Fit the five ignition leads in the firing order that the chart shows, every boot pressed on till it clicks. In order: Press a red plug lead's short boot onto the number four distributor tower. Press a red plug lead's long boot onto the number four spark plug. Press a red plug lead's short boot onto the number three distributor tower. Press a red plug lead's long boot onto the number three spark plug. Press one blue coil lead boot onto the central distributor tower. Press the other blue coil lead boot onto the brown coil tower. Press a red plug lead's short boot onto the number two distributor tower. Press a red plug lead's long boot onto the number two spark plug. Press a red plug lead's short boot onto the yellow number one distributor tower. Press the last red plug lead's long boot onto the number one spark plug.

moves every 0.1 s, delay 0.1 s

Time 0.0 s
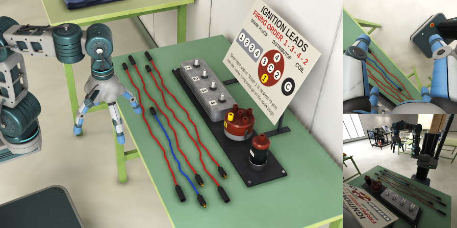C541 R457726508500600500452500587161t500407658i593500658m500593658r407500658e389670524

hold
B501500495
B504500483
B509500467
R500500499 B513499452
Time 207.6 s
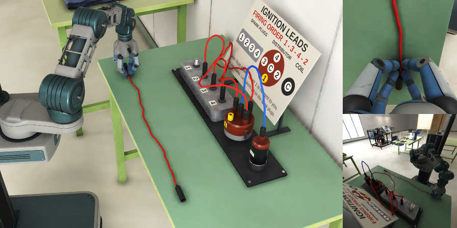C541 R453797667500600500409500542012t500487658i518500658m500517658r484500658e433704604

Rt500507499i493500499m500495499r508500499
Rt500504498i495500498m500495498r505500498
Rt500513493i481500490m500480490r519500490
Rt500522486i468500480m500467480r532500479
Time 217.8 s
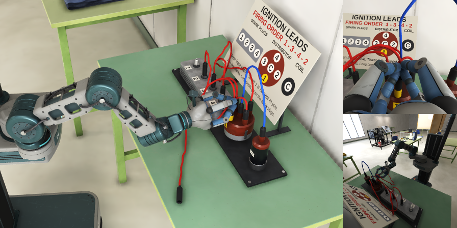C541 R551756564589493545538566436002t500492657i516500659m500513658r489500658e455708520

Rt500499497i491500493m500493494r506500494
Rt500487500i505500498m500508499r491500499
Rt500485501i507500499m500510500r489500500
Rt500485502i508500500m500510500r488500500
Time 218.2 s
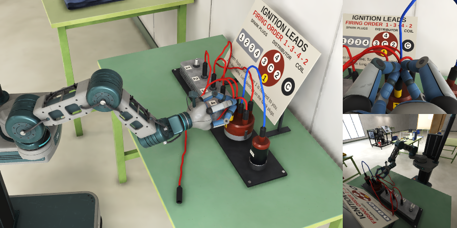C541 R551756564589492545538566436012t500486656i517500657m500516657r486500656e455709520

Rt500493501i504500501m500508501r489500501
Rt500499500m500502500r490500501
Rt500502500m500499500r490500503
Rm500498500r491500503
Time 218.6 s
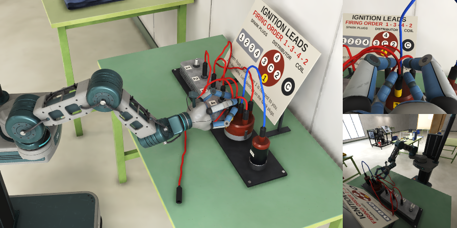C541 R551757564589492545538566436030t500476657i523500658m500524657r479500655e455709520

hold
Rr492500504
Rr492500504
Rr492500504
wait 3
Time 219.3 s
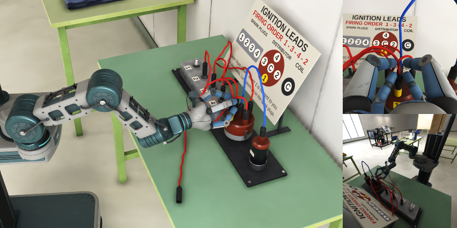C541 R551757564589492545538567436027t500477657i523500658m500523657r477500657e455709520

R499504499t500499500i501500500m500501500r490500503
R488503494t500491500i509500500m500509500r482500503e490499494
R476501488498500501500r480500502e480494489
R466494482493501504500r488500500e469475488
R462490480486502508500r502500498
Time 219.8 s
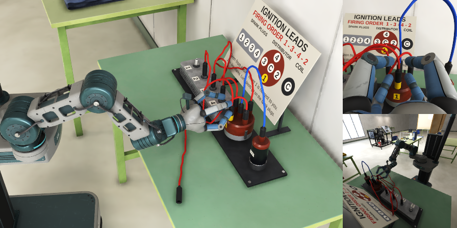C541 R544757560590494544537565434041t500469657i530500658m500530657r461500660e451708517

R464487481479502512500r508500498
R469487481474502516500
R474487480472501519500r505500499
R476487478472500520500
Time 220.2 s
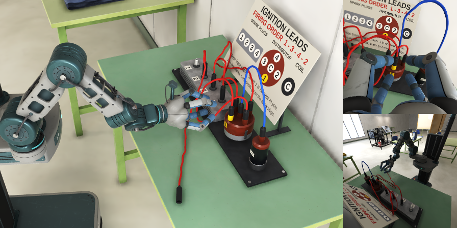C541 R530752552589524539525546415044t500468657i532500658m500532657r467500658e432685516

R478488475473498521500
R480490474474496522500
R482491472475494523500
R483493472476493524500
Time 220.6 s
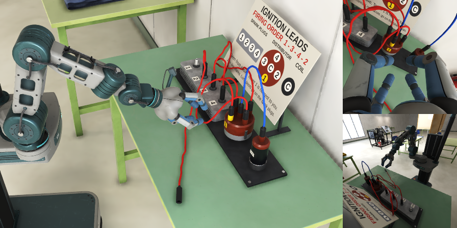C541 R521748541575561526521516404044t500468657i532500658m500532657r468500657e411673519

R485497471478491525500
R487501471481489526500
R489507470483488528500
R491513469485487528500
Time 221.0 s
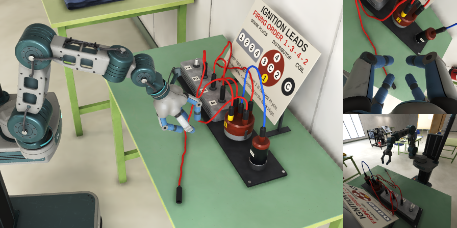C541 R514748528545588512533496406044t500468657i532500658m500532657r469500657e413673520

R493520470488486528500
R494528470490485527500
R495542471493483520500
R495553474496482512500e529523490
